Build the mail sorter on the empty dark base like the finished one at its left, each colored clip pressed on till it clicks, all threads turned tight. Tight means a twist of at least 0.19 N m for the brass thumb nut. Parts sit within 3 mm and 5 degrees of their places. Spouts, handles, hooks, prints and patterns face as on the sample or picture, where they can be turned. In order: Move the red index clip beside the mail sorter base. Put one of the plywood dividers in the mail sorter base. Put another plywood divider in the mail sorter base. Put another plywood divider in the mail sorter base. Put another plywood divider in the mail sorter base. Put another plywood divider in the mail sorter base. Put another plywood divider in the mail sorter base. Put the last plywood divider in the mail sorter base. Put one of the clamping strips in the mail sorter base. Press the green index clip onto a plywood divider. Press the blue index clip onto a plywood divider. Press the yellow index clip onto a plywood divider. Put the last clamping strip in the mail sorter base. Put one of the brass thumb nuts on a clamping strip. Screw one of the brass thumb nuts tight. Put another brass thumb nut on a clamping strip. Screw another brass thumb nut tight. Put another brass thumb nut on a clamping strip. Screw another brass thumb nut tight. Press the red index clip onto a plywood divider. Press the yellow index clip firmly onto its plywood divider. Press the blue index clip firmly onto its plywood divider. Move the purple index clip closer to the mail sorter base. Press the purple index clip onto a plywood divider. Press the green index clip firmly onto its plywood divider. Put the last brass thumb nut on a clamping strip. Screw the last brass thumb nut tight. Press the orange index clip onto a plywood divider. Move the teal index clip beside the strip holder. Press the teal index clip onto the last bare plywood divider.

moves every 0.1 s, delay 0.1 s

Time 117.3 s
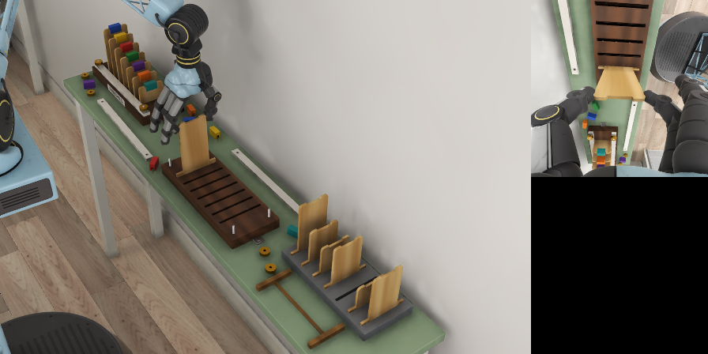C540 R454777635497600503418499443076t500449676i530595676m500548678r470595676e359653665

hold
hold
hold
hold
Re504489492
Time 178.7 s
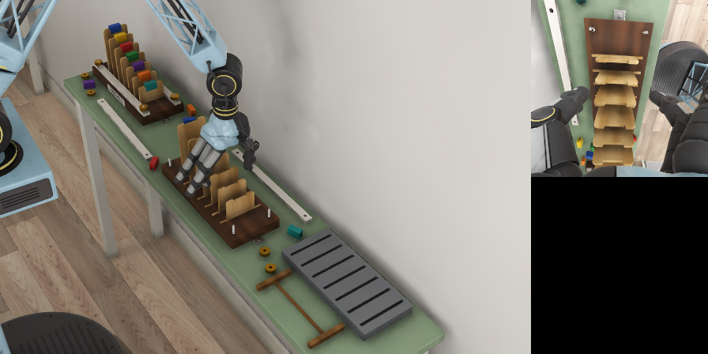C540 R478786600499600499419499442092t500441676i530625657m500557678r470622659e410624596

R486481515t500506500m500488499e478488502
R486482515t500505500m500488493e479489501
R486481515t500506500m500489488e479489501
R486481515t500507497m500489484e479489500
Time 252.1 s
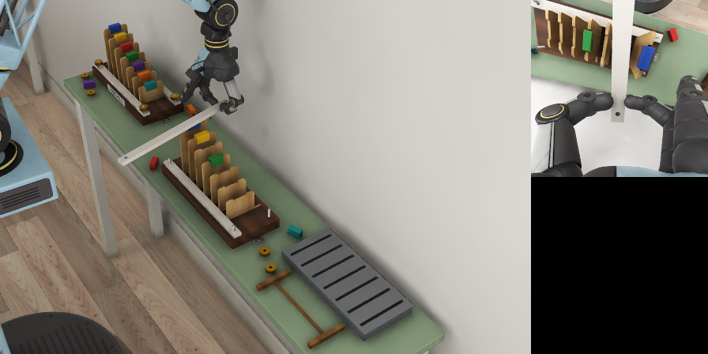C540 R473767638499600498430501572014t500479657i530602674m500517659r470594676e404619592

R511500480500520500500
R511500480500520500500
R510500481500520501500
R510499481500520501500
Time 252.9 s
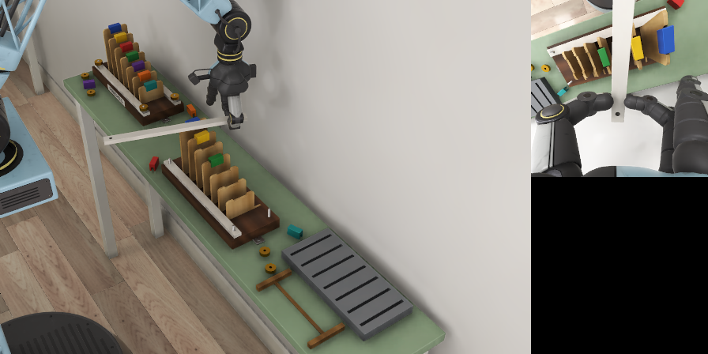C540 R482767622498600500479500598014t500479657i530602674m500517659r470594676e405619589

R511500481500520501500
R511500481500519501500
R510500481500519500500
R510500481500520500500
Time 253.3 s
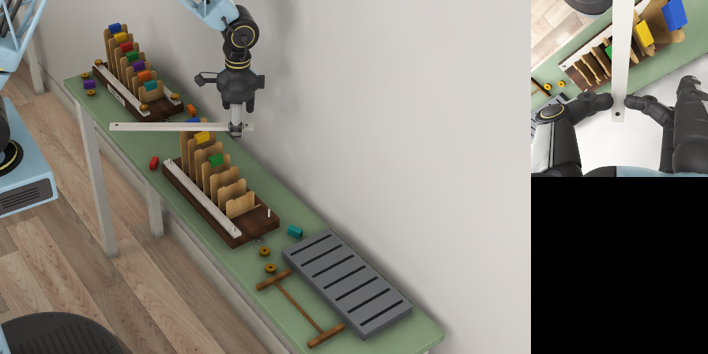C540 R486767615497600501504499600014t500479657i530602674m500517659r470594676e407620589

R510500481500520500500
R510500481500519501500
R510499481500519501500t500517491m500471479
R510499480500519500500e503502501
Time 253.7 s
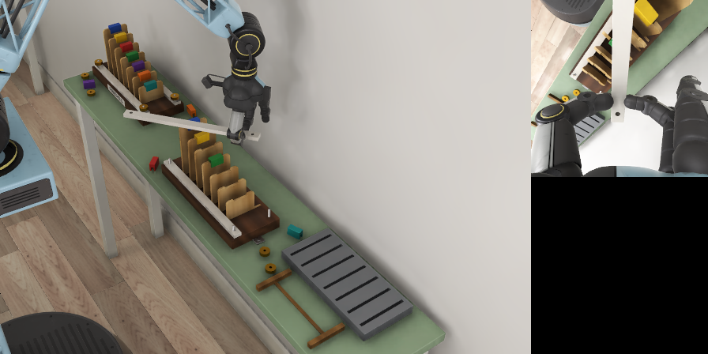C540 R490767607497600502532499595014t500479657i530602674m500517659r470594676e408620588

R511499481500520500500e503502501
R510500481500520500500e504502500
R510500481501520500500e505503499
R510500481501519500500e505503499
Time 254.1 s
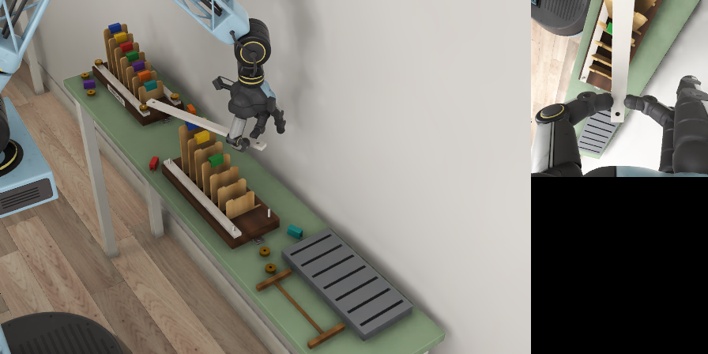C540 R495767598498600504560499580014t500479657i530602674m500517659r470594676e410621587

R510500481500519501500
R511500482500519501500
R513501488500516500500
R514503494500511500500
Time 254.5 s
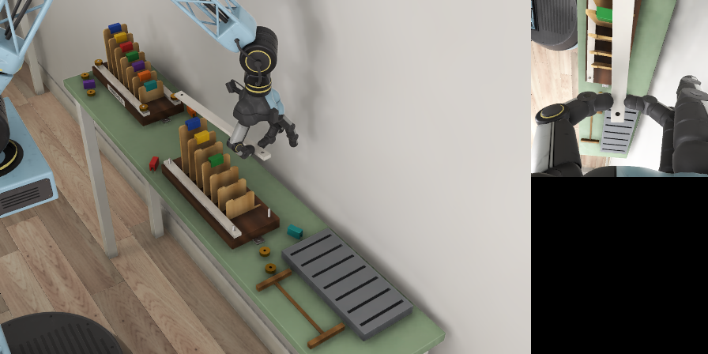C540 R499767592498600505579499562014t500479657i530602674m500517659r470594676e413623587

R512511502500506500500
R510521505
R506534504
R502546501
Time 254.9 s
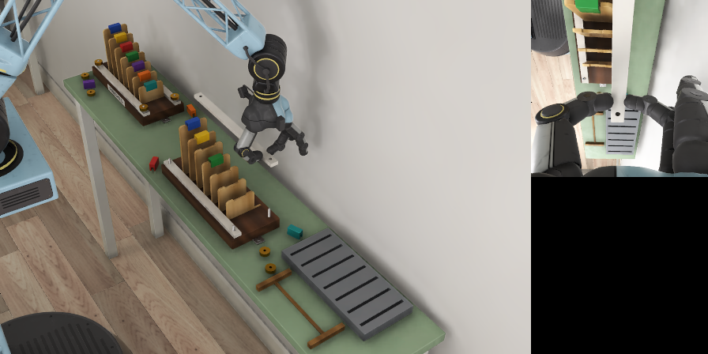C540 R503775593498600505582499557014t500479657i530602674m500517659r470594676e419628589

R500554500
R500555500
R499549500
R500540500
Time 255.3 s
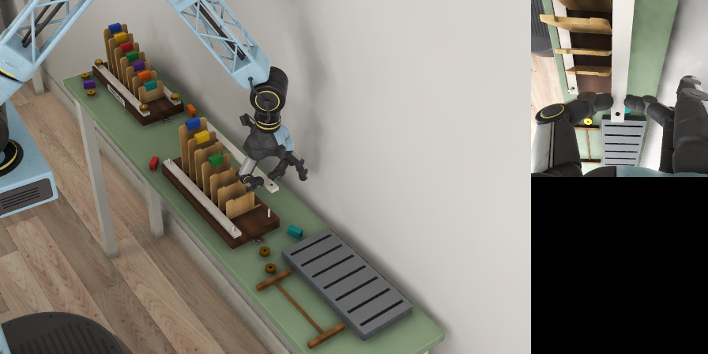C540 R504794593498600505582499558014t500479657i530602674m500517659r470594676e429636591

R500528500
R500518500
R499509500
hold
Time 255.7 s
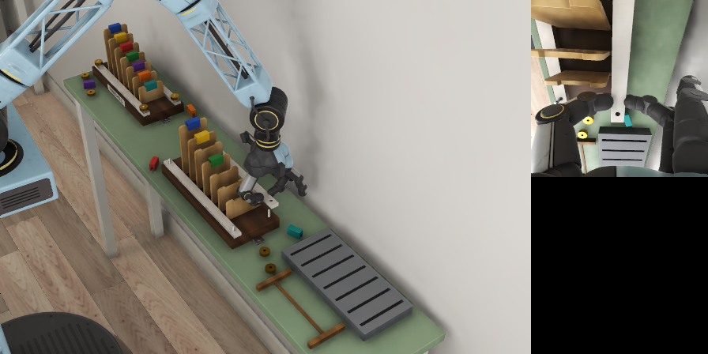C540 R504805593498600505582499558014t500479657i530602674m500517659r470594676e436644591

hold
hold
R499501498
R498503497
R497504497
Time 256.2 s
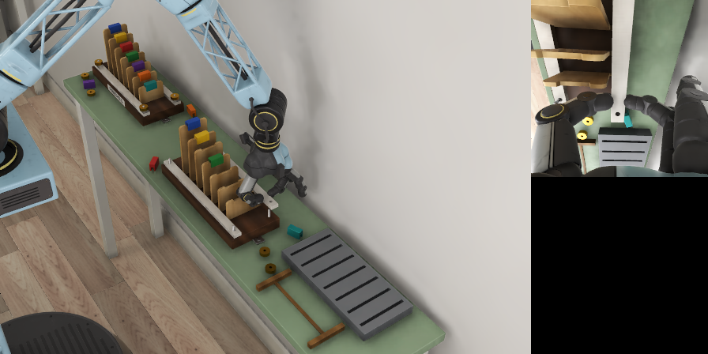C540 R503806593498600505582499558014t500479657i530602674m500517659r470594676e436644590

R498504498
hold
R499501500
hold
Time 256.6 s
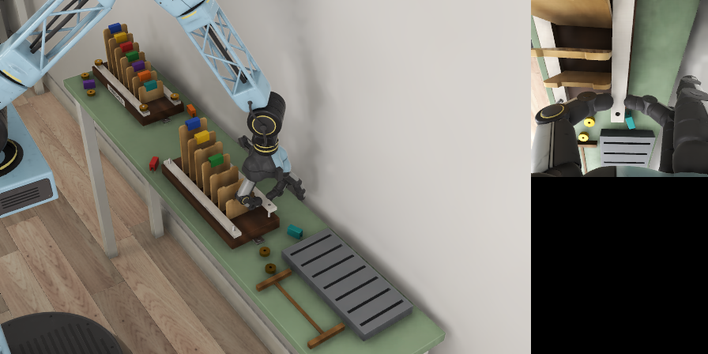C540 R503807592498600505582499558014t500479657i530602674m500517659r470594676e437644590

hold
R500500500500501500500
R500500501
R500500501
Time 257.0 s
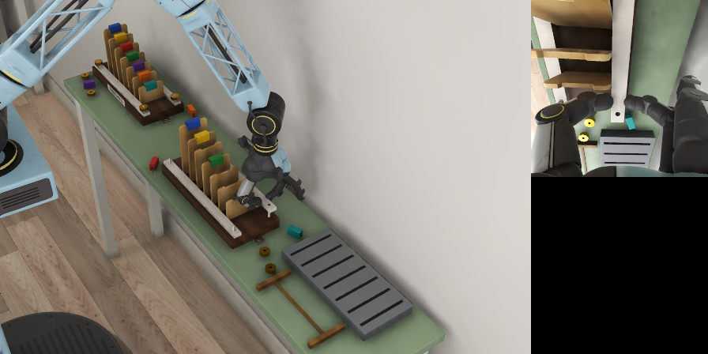C540 R503807592498600505582499557014t500479657i530602674m500517659r470594676e437644590

hold
hold
hold
hold
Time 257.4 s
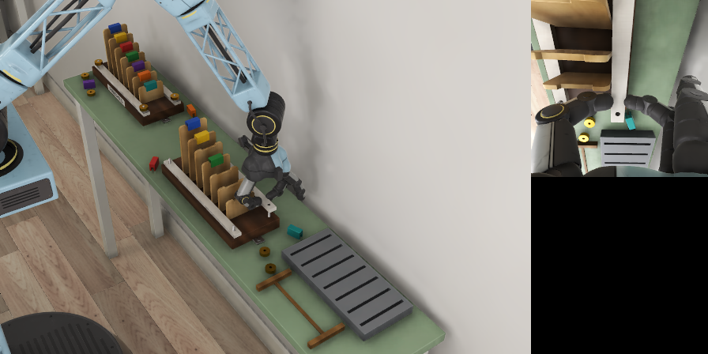C540 R503807592498600505582499557014t500479657i530602674m500517659r470594676e437644590

hold
R500499499499500501500
hold
hold
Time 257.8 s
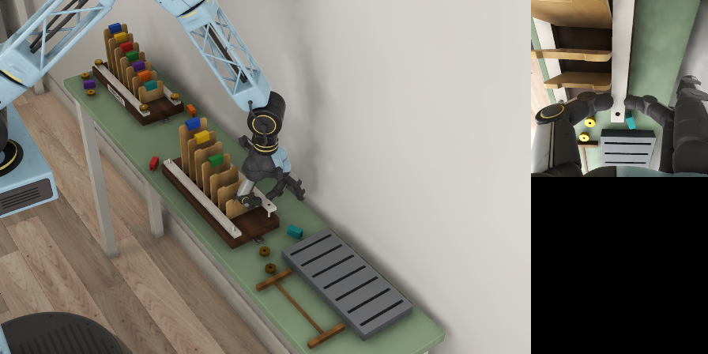C540 R503807592498600504582500557014t500479657i530602674m500517659r470594676e437644591

hold
R500503500500499501500
R500507500
R500512500
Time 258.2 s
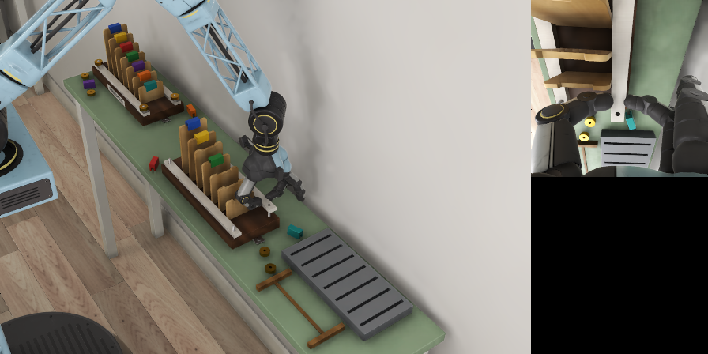C540 R503808592497600504582500558014t500479657i530602674m500517659r470594676e437645591

R500514500
R500514500t500517492m500470478
R500513500
R499508500
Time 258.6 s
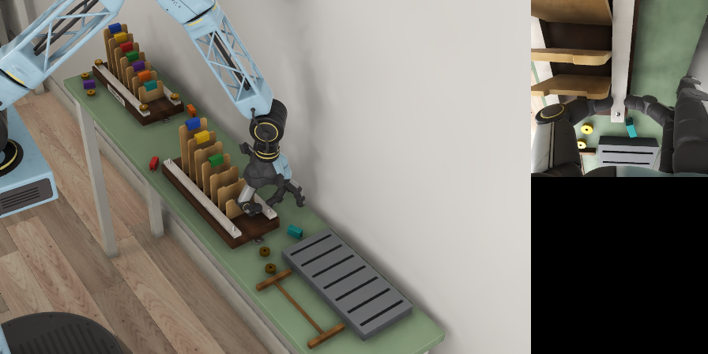C540 R503814592497600504582501558014t500479657i530602674m500517659r470594676e441649591

hold
hold
R500500500
R500500500499500500500t500513494i500504497m500476485
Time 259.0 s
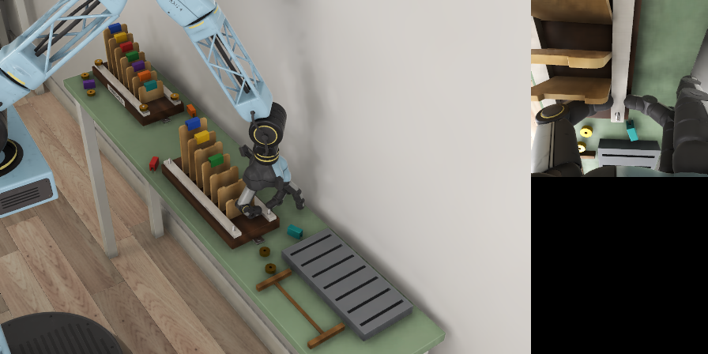C540 R502815592497600504582501558014t500479657i530602674m500517659r470594676e441649591

R500500500t500504498i500502499m500491496
R500500501500500500500t500499500i500501500m500499500
Rm500501500
Rt500499500
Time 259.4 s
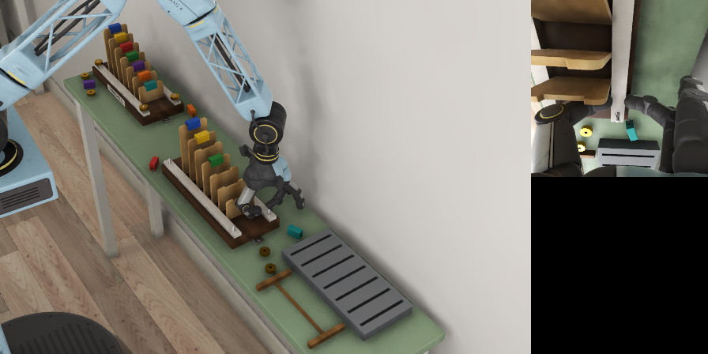C540 R503815592497600503582501558017t500477658i530602674m500518660r470594676e441649592

Ri500499500m500501500
Rt500497500i500502499m500503500r500504498
Rt500495500i500509494m500506500r500512494
Rt500495500i500515490m500506500r500516491
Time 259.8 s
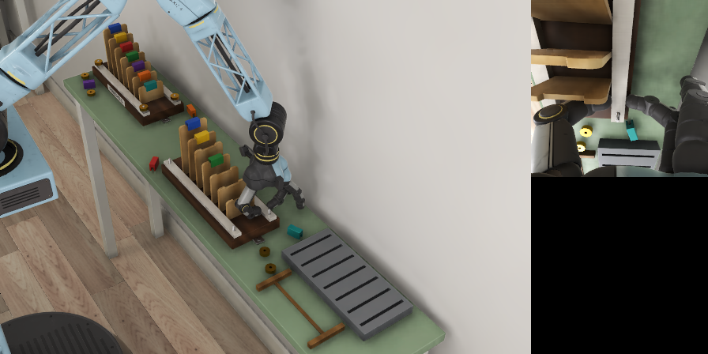C540 R503815592497600503582501558022t500475657i530606672m500521660r470598674e441649592

Rt500498500i500513490m500506500r500521488
R500499500i500510493r500514491
R500493499t500498500m500507500r500511492
R501486497500501500500i500505496m500503500r500507494
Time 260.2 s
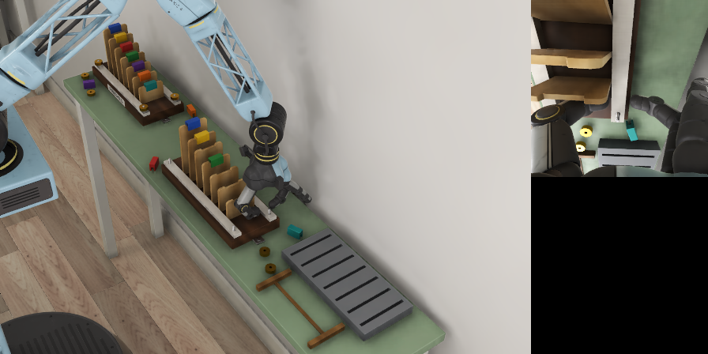C540 R503815592497600503582501558030t500473657i530616665m500526660r470617663e441649592

R503479489499505499500i500507494m500501500r500507494e489488502
R505475480498509499500i500507494
R507469470498513499500
R509466465498515499500
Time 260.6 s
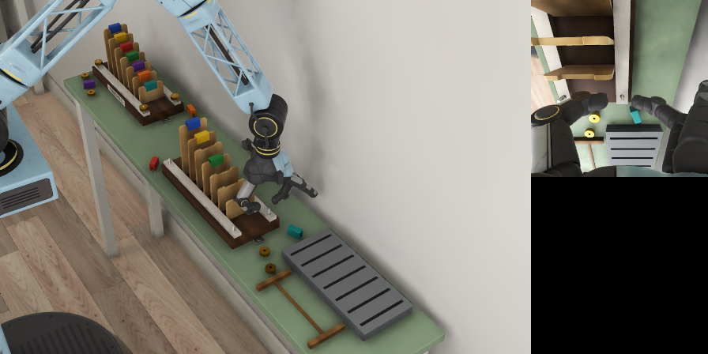C540 R504806587498600502586501550034t500471657i530623659m500528660r470624657e437645592

R508472470498513499500
R505482481498512499500
R503492491498525500500
R501497497499541500500
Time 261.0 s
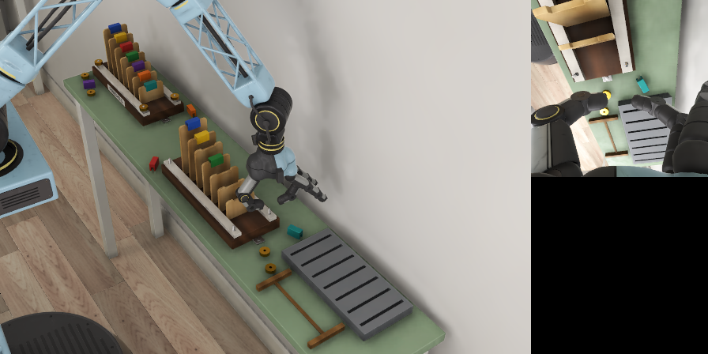C540 R507796576500600500595500532034t500471657i530624657m500528660r470624657e432639590

R500500501499551500500
R500500500499553500500
R500500500499553500500e498511532
R501500500499552500500
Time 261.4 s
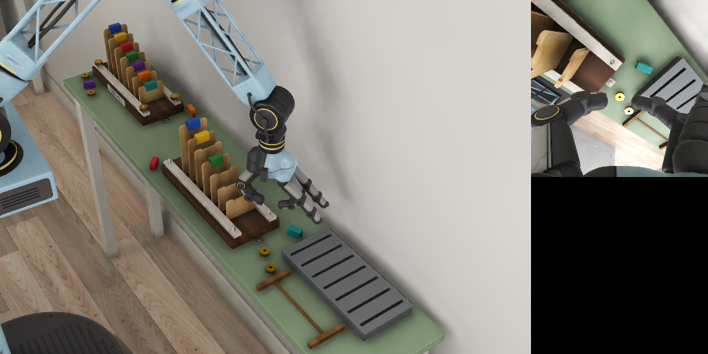C540 R507795575499600499592500462034t500471657i530624657m500528660r470624657e432642599

R500500501499551499500
R500500499499551499500
R500500499499551500500
R500500500500550500500e499516528
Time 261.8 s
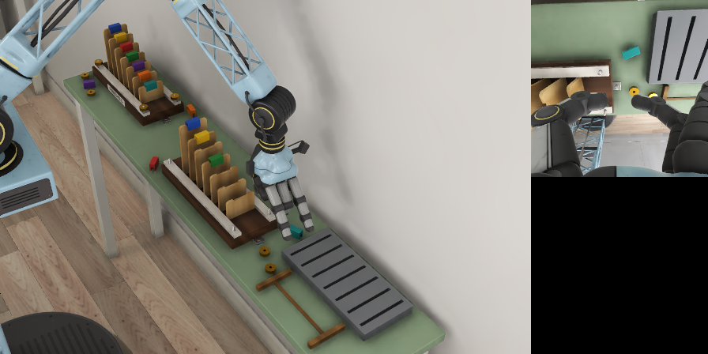C540 R507795575499600499534499406034t500471657i530624657m500528660r470624657e431648613

R500500501500550500500
R500500500499550499500
R500501499499546500500
R498506495500531500500
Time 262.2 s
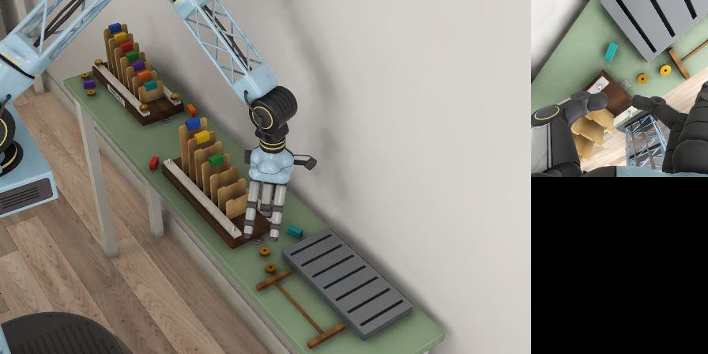C540 R507795575499600499473499404034t500471657i530624657m500528660r470624657e430653621

R496513488500516500500
R494522477500511500500
R492528470500513500500
R493528469500514500500
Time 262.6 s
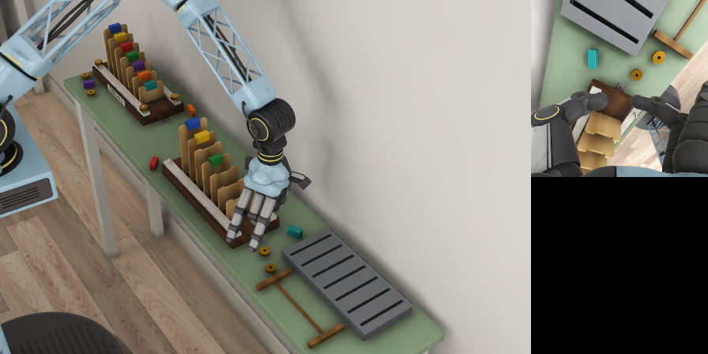C540 R504804568498600500445499416034t500471657i530624657m500528660r470624657e436659621

R494524475500511500500
R496519486500506500500e511514497
R498514494499503500500e507511501
R499507499e503506502
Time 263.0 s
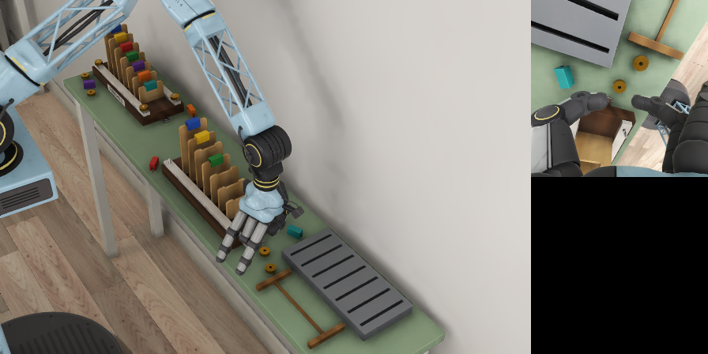C540 R503811561498600500437499423034t500471657i530624657m500528660r470624657e440664619

Re501501500
hold
hold
R500506500
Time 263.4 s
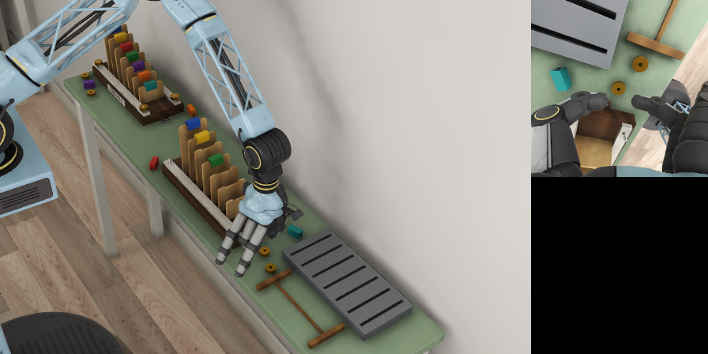C540 R503813561498600499436498423034t500471657i530624657m500528660r470624657e441665619

R500512499501500499500
R500517499
R500518500t500501500m500499500
R499518501500500499500t500505500m500495500
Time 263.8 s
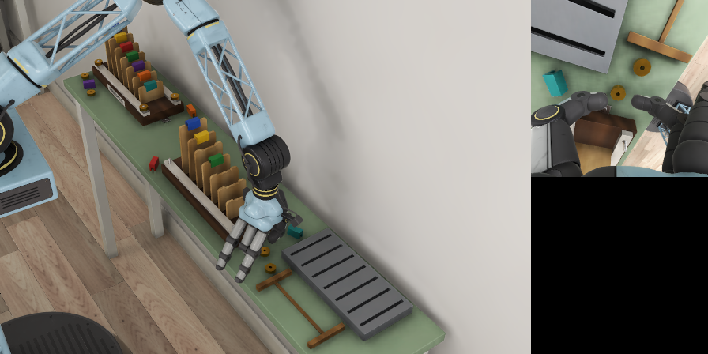C540 R503818560499600500436499423034t500471657i530624657m500528660r470624657e443667617

R499516501
R499509500m500495500
R500503500500500499500t500499500m500495500
Rt500497500m500495500
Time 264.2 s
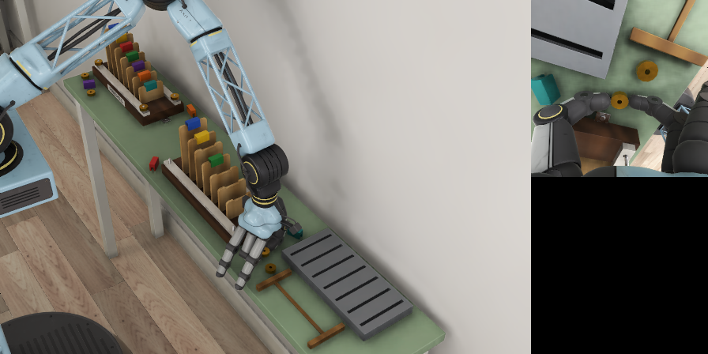C540 R503823561500600500436500423025t500475657i530624657m500523660r470624657e445670617

Rt500499500m500498499r500499501
Rt500503499i500497503m500497498r500495504
Rt500506498i500492507m500495497r500493506
Ri500491508r500492506
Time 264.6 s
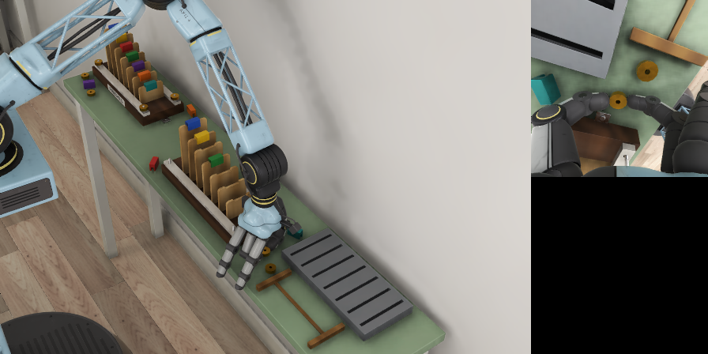C540 R503823561500600500436500423023t500474657i530622660m500521659r470621660e445670616

Rt500506498i500491507m500493497r500492506
R500498500i500491506r500492506
R500493500i500493505r500492505e497498502
R500487500i500492505m500492497r500492505e495494503
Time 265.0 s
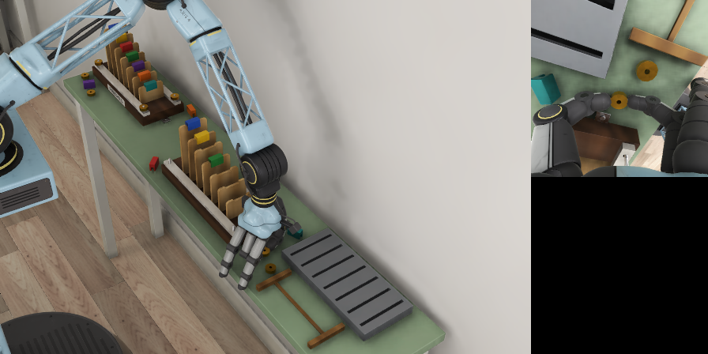C540 R502822561500600500436500423022t500475657i530613666m500521659r470613666e445670616

R500481500i500492505r500492505e492490503
R498477500i500493504r500492505e490486502
R492478504t500505498i500493504r500492504e486483505
R484480510i500494503r500491504e483480507
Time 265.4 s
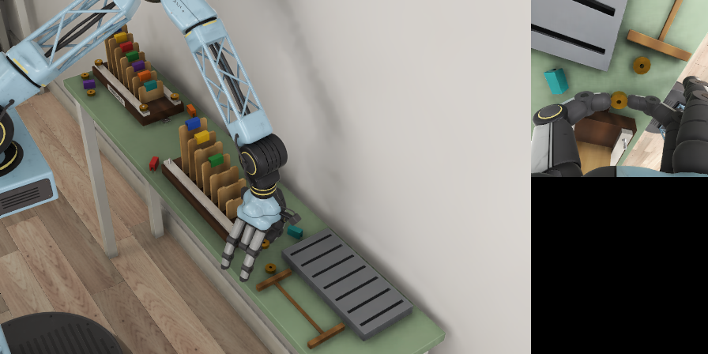C540 R502815561500600500436500423021t500475657i530604672m500520659r470603672e442666618

R471482517e476476511
R463481521i500496502r500495503e470472513
R463482520i500496502e470474512
R469486516e475480510
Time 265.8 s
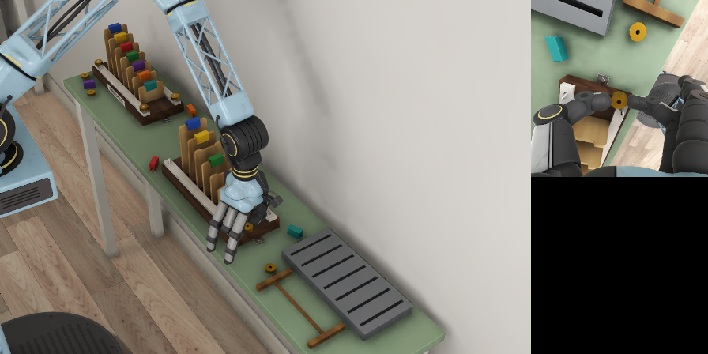C540 R490807568501600500436501423021t500476657i530599675m500521659r470595676e433656621

R482497509e488492506
R491505505e498501503
R498506501
R500503500
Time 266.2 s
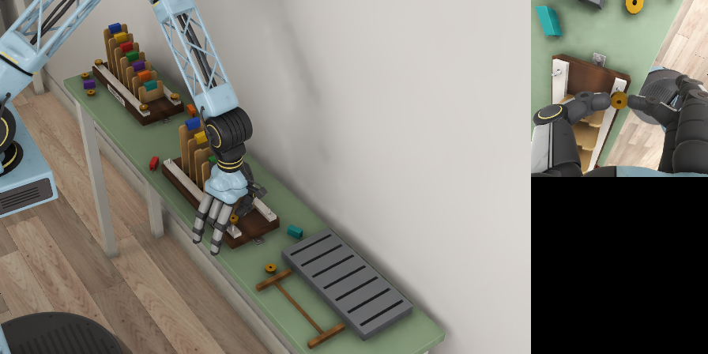C540 R483806571500600500436500423021t500476657i530596676m500521659r470594677e426651624

hold
R500500500
R500500500
R500502501
R500505501
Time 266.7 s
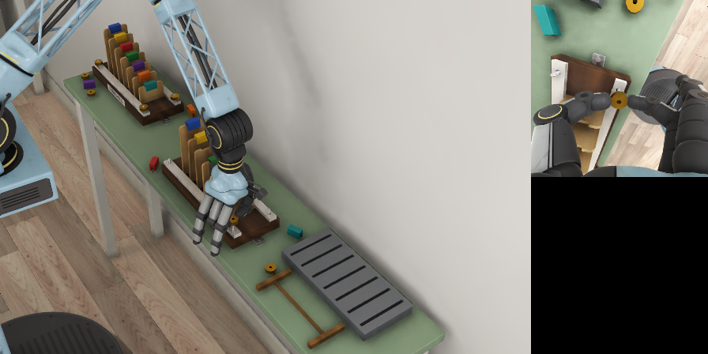C540 R483806571500600500436500423021t500476657i530596676m500521659r470594677e426651624

R500508501
R500509500
R500510500
R500510500
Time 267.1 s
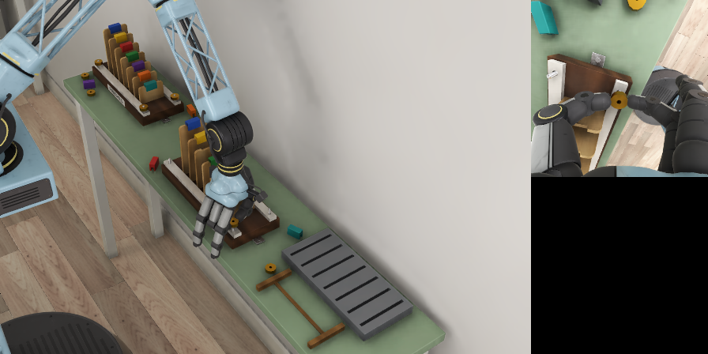C540 R483809572500600500436500423021t500476657i530596676m500521659r470594677e428653624

R500507500
hold
hold
Rt500502499m500496499
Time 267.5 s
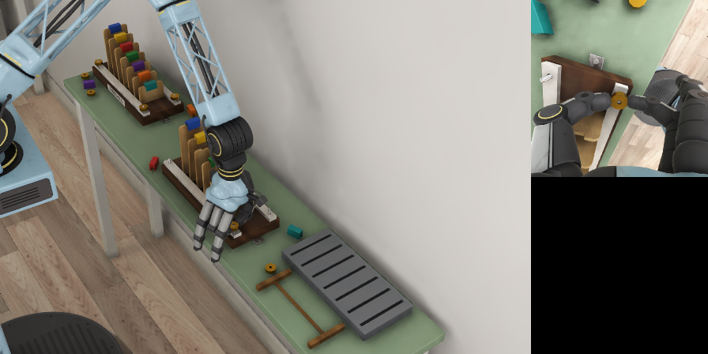C540 R483812572500600500436500423024t500475657i530596676m500522659r470594677e430654624

Rt500499500m500499500
Rm500501500
Rt500499500
Rt500499500m500501500
Rt500498500m500501500
Rt500496500m500503500
Rm500503500
Rt500499500
Ri500514492r500515492
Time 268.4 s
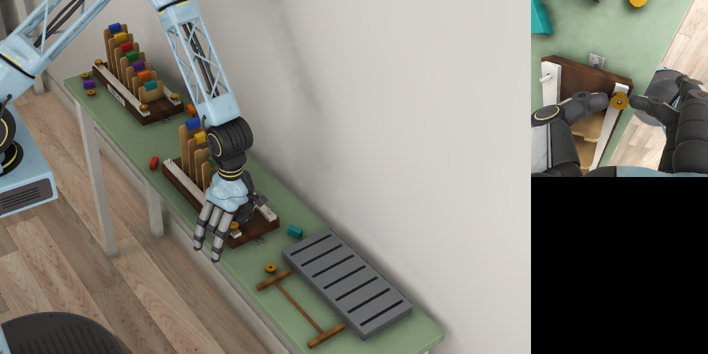C540 R483812572500600500436500423030t500472657i530596676m500525660r470594677e430654624

R500496500t500498501i500520488m500503500r500520489
R500488500t500494501i500521487m500506500r500520488
R499480500t500491503i500516489m500509502r500516489
R497475499t500489507i500510492m500511507r500512491
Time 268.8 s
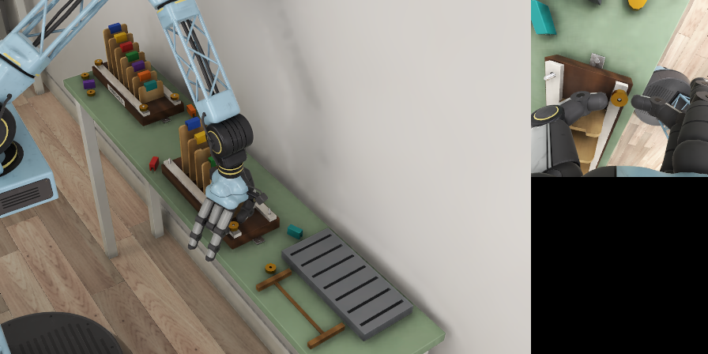C540 R483809572500600500436500423036t500469657i530616664m500529660r470613666e429653624

R491478494t500488512i500506495m500512512r500509493
R481486485t500487515i500504496m500512515e490485492
R472493480501499500500t500490512m500508511e495484485
R470496477502498499500m500504507e497482477
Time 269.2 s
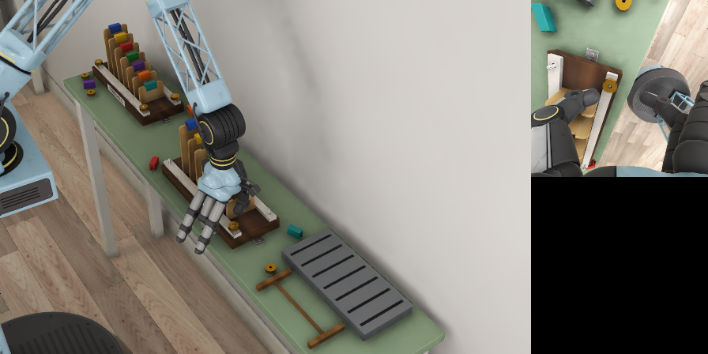C540 R478802568500600500436501423066t500455671i530623658m500545674r470624658e423646622

R477498479503496498500t500498503r500501499
R488500484505494497500
R504501497505494497500
R520502510503496498500
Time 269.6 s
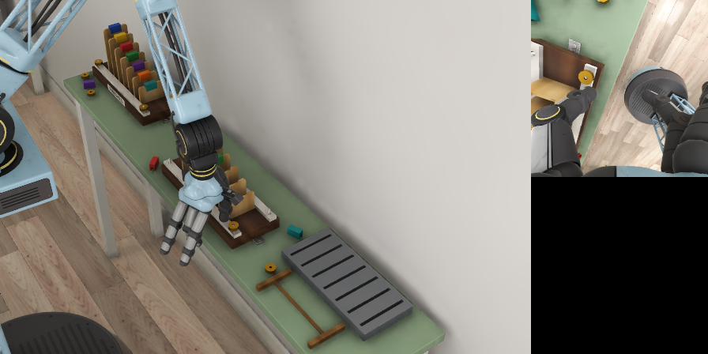C540 R471801561505600507442508419073t500450676i530624657m500547678r470625657e424639608

R528506519
R524512518
R514515510
R505514503
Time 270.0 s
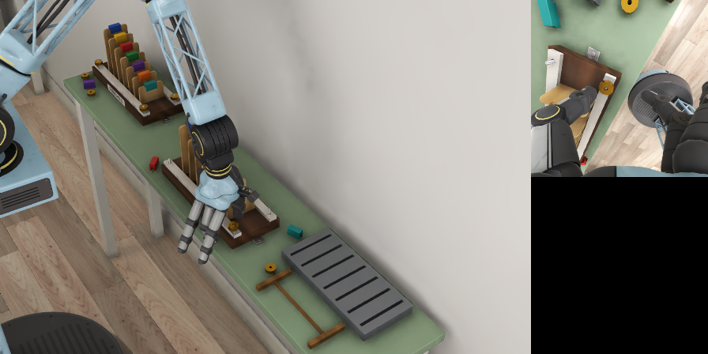C540 R480805567505600508444509418072t500451676i530624657m500547678r470625657e428644612

R501510500
hold
R500501500
hold
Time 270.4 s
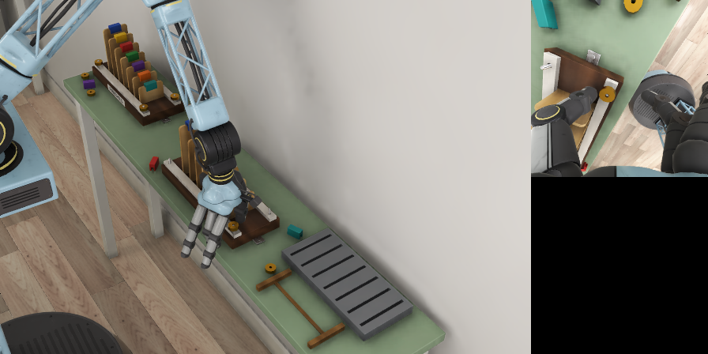C540 R481808568505600508444509418072t500451676i530624657m500547678r470625657e429646612

hold
R497500496
R495500492500501500500
R499500489
R504500488
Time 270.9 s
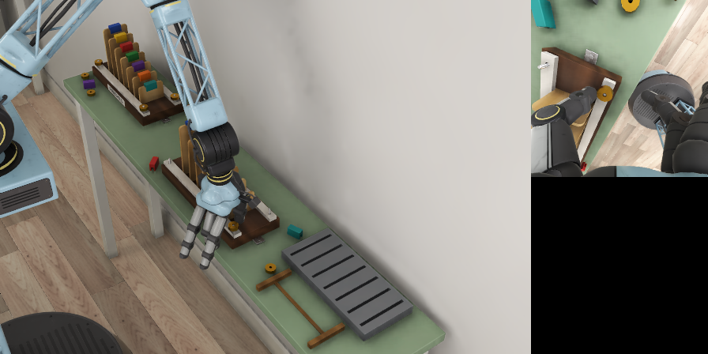C540 R479808566505600508443509418075t500448676i530624657m500547678r470625657e430645610

R505500483t500504500e508505494
R501500478t500505500e508504492
R493501479t500507500
R484501484t500509500
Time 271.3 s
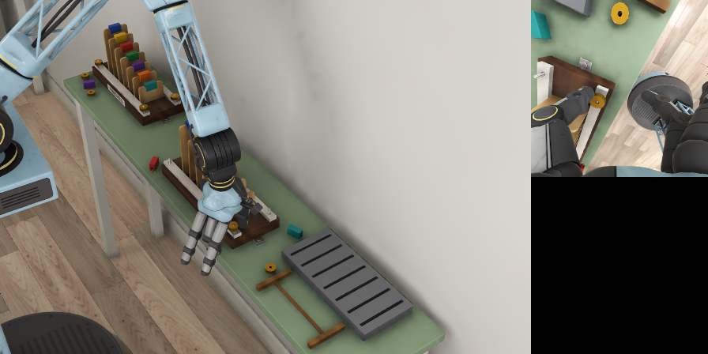C540 R481808559505600508443509418078t500445676i530624657m500547678r470625657e433647607

R477500493t500510500
R475501504
R479501515t500504500
R488500519t500500499
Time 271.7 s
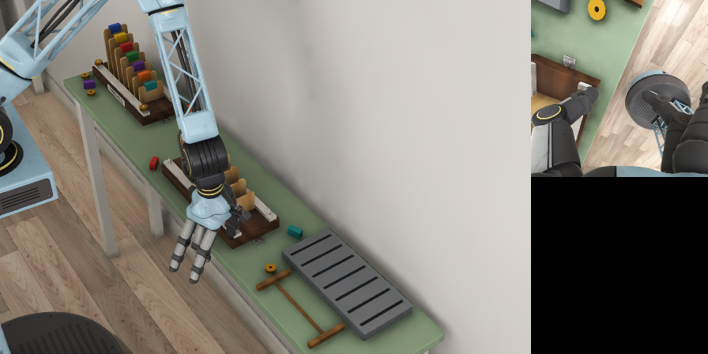C540 R473808557506600508442510419069t500454676i530624657m500547678r470625657e430643604

R498500521t500497500
R506500521t500494500
R516501516t500492501
R523501508t500491501
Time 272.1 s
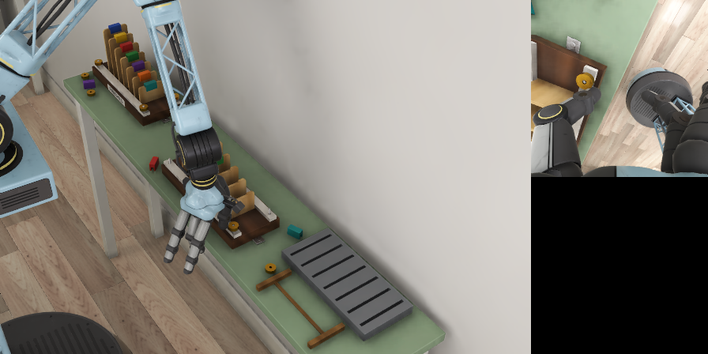C540 R472808565505600508443509418066t500457675i530624657m500547678r470625657e428643609

R525500497t500490501
R523500487e511511500
R513500479e511508494
R505500477t500501500
